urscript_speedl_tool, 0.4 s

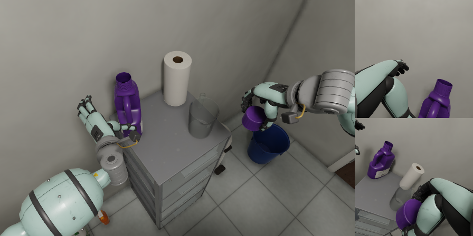R 237 480 363, 0 100 0, -44 0 90, 51, tips 16 11 124, 24 78 125, 6 77 125, -10 44 55. L -161 569 424, 17 54 82, 86 33 -40, 96, tips 15 34 108, 21 -127 109, 4 -128 111, -13 -128 107. Camera 838, 5 81 59, 100 -6 0

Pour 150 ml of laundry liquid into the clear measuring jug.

speedl(in_tool([0.000, 0.000, 0.000, 0.00, 0.00, 0.00]), a=5) # right
rq_move(158) # right
set_thumb([0.000, 0.000, 0.000]) # right
set_index([0.000, 0.000, 0.000]) # right
set_middle([0.000, 0.000, 0.000]) # right
set_ring([0.000, 0.000, 0.000]) # right
speedl(in_tool([-0.060, 0.052, 0.086, 0.41, 0.27, -0.47]), a=5) # left
rq_move(0) # left
set_thumb([0.000, -0.002, 0.004]) # left
set_index([-0.002, 0.002, 0.003]) # left
set_middle([0.000, 0.003, 0.004]) # left
set_ring([0.000, 0.000, 0.000]) # left
